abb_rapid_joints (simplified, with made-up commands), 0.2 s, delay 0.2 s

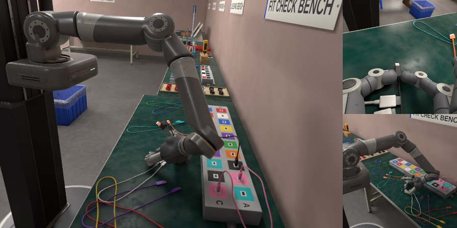R joints -13 83 -39 77 -86 -122 109, 464 -3 763, -68 47 -56, 46 87 17, 5, tips 0 -18 158, 30 107 170, 0 11 160, -30 115 165. Torso joints 789. Base. Camera 688 -799 1280, -20 90 -39, 97 24 6
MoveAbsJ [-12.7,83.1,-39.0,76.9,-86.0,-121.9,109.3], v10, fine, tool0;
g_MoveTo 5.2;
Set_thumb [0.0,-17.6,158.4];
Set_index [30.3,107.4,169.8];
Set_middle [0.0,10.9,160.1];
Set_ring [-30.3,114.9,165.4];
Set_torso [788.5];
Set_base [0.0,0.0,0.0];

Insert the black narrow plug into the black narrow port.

MoveAbsJ [-15.8,73.3,-45.2,87.4,-86.5,-117.5,97.8], v300, fine, tool0;
g_MoveTo 0.0;
Set_thumb [0.0,-10.5,154.6];
Set_index [30.3,96.9,176.0];
Set_middle [0.0,-0.2,155.1];
Set_ring [-30.3,106.7,170.5];
